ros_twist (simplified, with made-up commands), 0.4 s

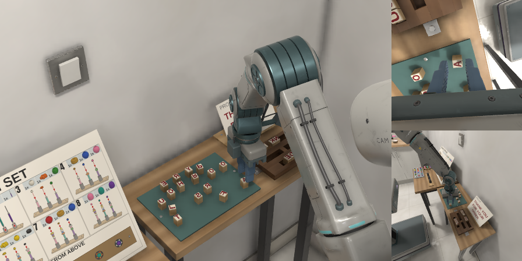R 550 -208 46, -1 0 -100, -97 26 0, 27. Base. Camera -171 533 1056, 59 -48 -64, -65 -76 -3

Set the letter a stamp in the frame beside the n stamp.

twist: {linear: {x: -0.003, y: 0.000, z: -0.044}, angular: {x: 0.00, y: 0.00, z: 0.00}}
gripper: {position: 0.027}
cmd_vel: {linear: {x: 0.000, y: 0.000}, angular: {z: 0.000}}
